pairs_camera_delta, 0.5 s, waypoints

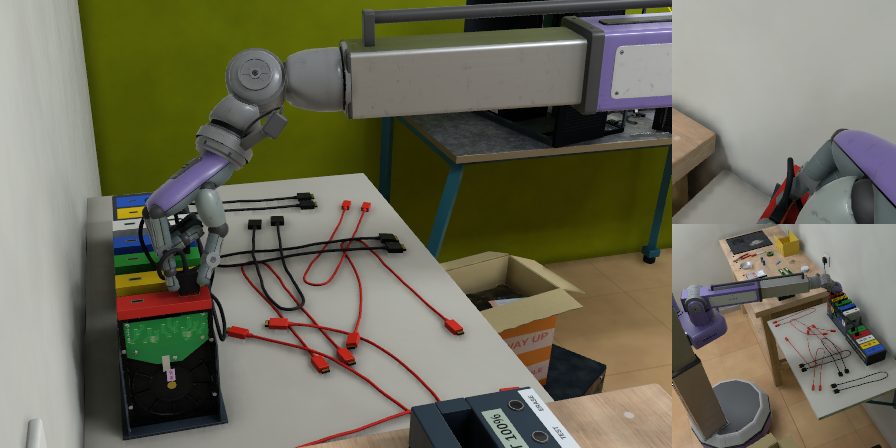R -158 56 847, 14 99 8, -91 16 -38, 0, tips 22 38 121, 15 69 123, 7 33 70, -8 29 64, -17 31 57. Base. Camera 604, 2 -90 -43

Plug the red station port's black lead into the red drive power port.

position x=+1 y=+6 z=+2 rotation rx=+0.3 ry=+0.0 rz=-0.6 thumb thumb_x=+0 thumb_y=+37 thumb_z=-24 index index_x=+9 index_y=-47 index_z=-22 middle middle_x=+0 middle_y=+0 middle_z=+0 ring ring_x=-1 ring_y=+0 ring_z=-1 little little_x=+1 little_y=+0 little_z=+0 | base forward=+0 left=+0 turn_left=+0.0
